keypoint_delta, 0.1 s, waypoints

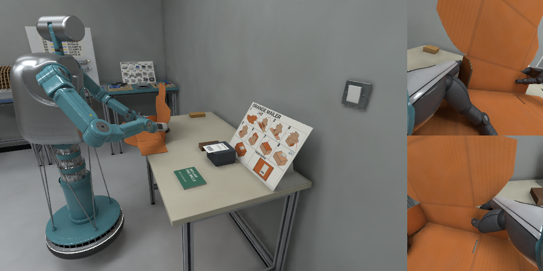R -267 535 1301, -27 65 72, 93 -1 36, 0, tips 18 60 118, 20 75 125, 4 73 125. L -337 566 1449, 48 40 -78, -88 19 -44, 96, tips 15 35 107, 21 -130 106, 4 -130 108. Base. Camera 1366, 0 40 92, 100 -1 0

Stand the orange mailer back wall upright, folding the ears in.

R500499503493502496502502499t500497500i500501500m500502500 L498509497500501501500498500t489500499i501501501m500500500 B500500500
